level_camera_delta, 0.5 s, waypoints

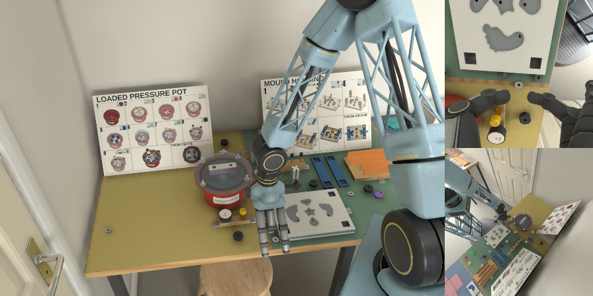R 96 929 766, 0 100 0, 13 0 -99, 30, tips 0 -28 158, 30 125 157, 0 25 160, -30 125 157. Camera 974, -3 64 77, 100 4 0

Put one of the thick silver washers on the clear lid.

R500545501500500500501t500501500i500500500m500500500r500500500
